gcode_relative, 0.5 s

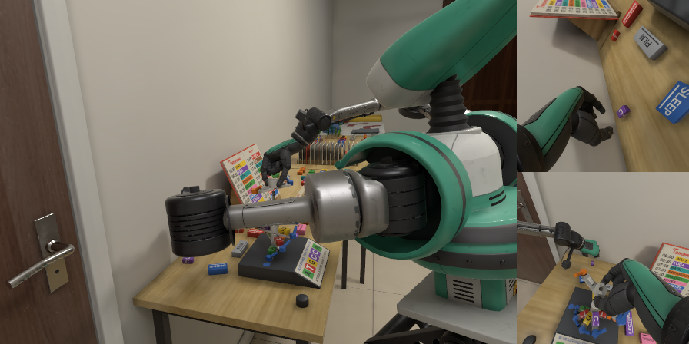R 486 52 252, -18 40 -90, 92 40 -1, 10, tips 15 30 124, 16 64 125, 7 45 62, -10 42 56, -22 42 51. L 668 257 68, 33 32 -89, -70 72 0, 17, tips 15 -24 124, 15 -70 125, 6 -43 74, -10 -40 66, -22 -39 59. Base. Camera -171 680 519, 73 -64 -25, -66 -75 -4

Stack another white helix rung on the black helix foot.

T1 G91 G1 X-0.1 Y-0.4 Z-12.3 A0.0 B0.0 C0.0 S0.0
T2 G91 G1 X0.0 Y0.0 Z0.0 A0.0 B0.0 C0.0 S17.0
